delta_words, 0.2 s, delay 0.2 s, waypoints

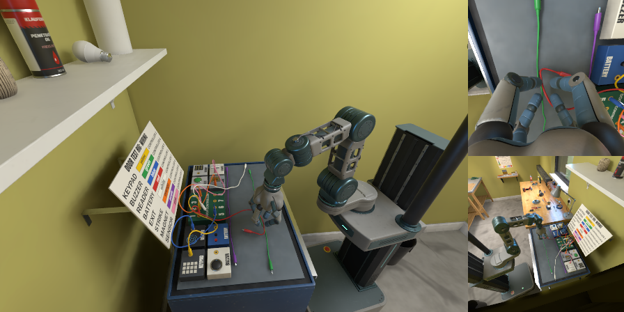R 99 647 539, -13 99 -1, -73 -9 67, 29, tips 0 -24 157, 24 0 157, 0 25 157, -24 0 157. Base. Camera 1676, -1 55 83, 100 1 0

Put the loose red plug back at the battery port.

R up 21 tipaway 0 open 1t500499500i500500500m500500500r500500500 B500500499
